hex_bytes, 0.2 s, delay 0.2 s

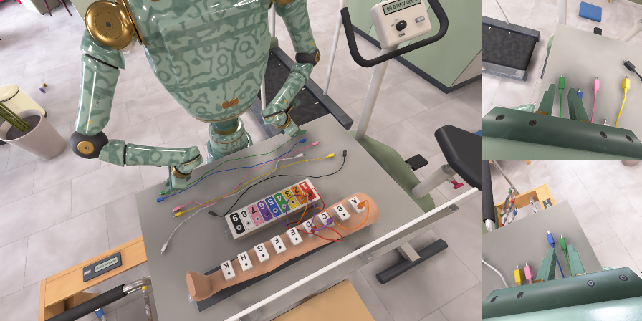R -356 783 391, -62 77 -14, -23 -1 97, 23. L 188 787 653, 59 77 25, 41 -1 -91, 25. Base. Camera 825, -7 84 54, 100 9 0

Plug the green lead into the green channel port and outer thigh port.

81A8188DA8298017CCC8B81C7FB8E180B7FA80AC55800800800
